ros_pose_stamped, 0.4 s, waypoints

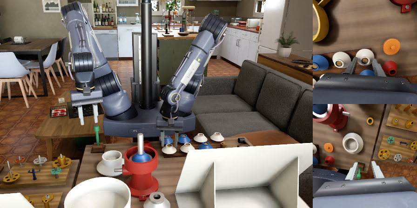R 362 -260 203, 0 0 -100, 27 -96 0, 40. L 319 62 54, -1 0 -100, -22 -97 0, 45. Base. Camera 1280 -121 614, -93 12 -36, 13 99 0
right_pose: {position: {x: 0.3621, y: -0.2604, z: 0.2027}, orientation: {x: -0.991, y: -0.136, z: 0.002, w: 0.001}}
right_gripper: {position: 0.0404}
left_pose: {position: {x: 0.3193, y: 0.0620, z: 0.0543}, orientation: {x: -0.994, y: 0.112, z: 0.005, w: 0.001}}
left_gripper: {position: 0.0453}
base: {forward: 0.0000, left: 0.0000, turn_left: 0.000}

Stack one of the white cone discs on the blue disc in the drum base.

right_pose: {position: {x: 0.3620, y: -0.2602, z: 0.2029}, orientation: {x: -0.991, y: -0.136, z: 0.002, w: 0.001}}
left_pose: {position: {x: 0.3200, y: 0.0618, z: 0.0544}, orientation: {x: -0.994, y: 0.113, z: -0.001, w: 0.000}}
left_gripper: {position: 0.0243}
base: {forward: 0.0002, left: 0.0001, turn_left: 0.000}
